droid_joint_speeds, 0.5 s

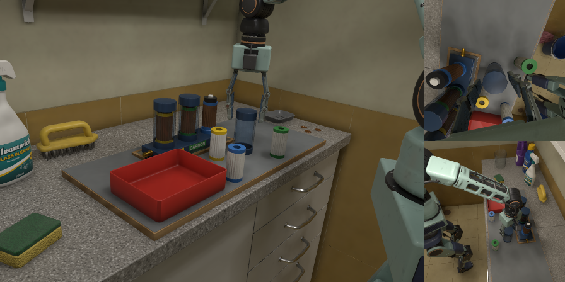R joints 68 36 34 96 -24 56 -121, 402 -355 1002, -1 0 -100, -100 -9 1, 72. Torso joints 402. Base. Camera 244 553 1268, 25 -90 -36, -95 -29 7

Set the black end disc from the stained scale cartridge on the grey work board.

[-0.12, -0.04, -0.02, -0.35, 0.11, 0.34, 0.21, 0.58, 0.000, 0.000, 0.000, 0.000]
